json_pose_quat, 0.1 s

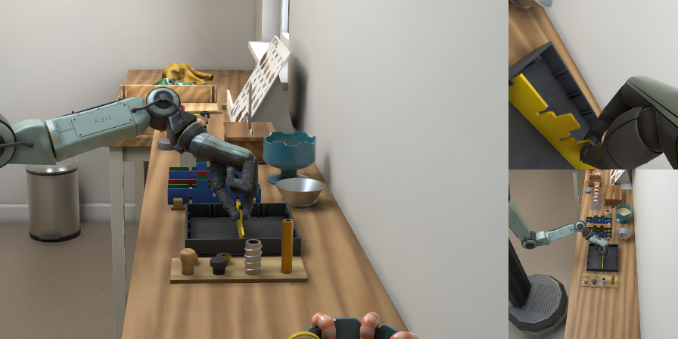R 618 66 62, 18 -49 -85, 98 4 19, 0, tips 20 45 148, 22 64 151, 8 54 76, -14 52 67. Camera 660 -1510 591, -1 96 -27, 100 2 2
{"arm": {"position": [0.618, 0.066, 0.062], "rotation": [0.246, 0.684, 0.678, -0.111], "gripper": 0.000, "thumb": [0.020, 0.045, 0.148], "index": [0.022, 0.064, 0.151], "middle": [0.008, 0.054, 0.076], "ring": [-0.014, 0.052, 0.067]}}

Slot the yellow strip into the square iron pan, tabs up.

{"arm": {"position": [0.618, 0.066, 0.061], "thumb": [0.020, 0.043, 0.148], "index": [0.022, 0.065, 0.151]}}
